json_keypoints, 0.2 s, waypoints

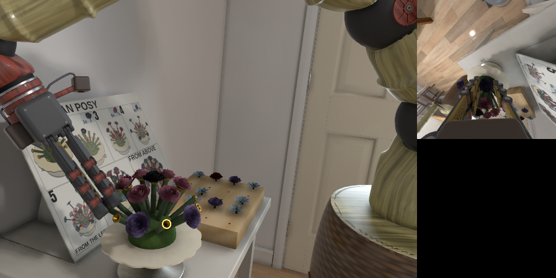R 594 174 153, -51 -16 -85, 68 -69 -27, 34. Base. Camera 368 641 390, 11 -96 -25, -99 -14 7
{"arm": {"points": [654.6, 193.8, 254.4, 575.6, 192.7, 160.1, 612.2, 155.7, 145.4]}, "base": [0.0, 0.0, 0.000]}

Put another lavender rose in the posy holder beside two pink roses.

{"arm": {"points": [655.3, 194.0, 256.2, 575.0, 194.4, 162.3, 615.2, 154.0, 146.4]}, "base": [0.1, 0.3, 0.001]}
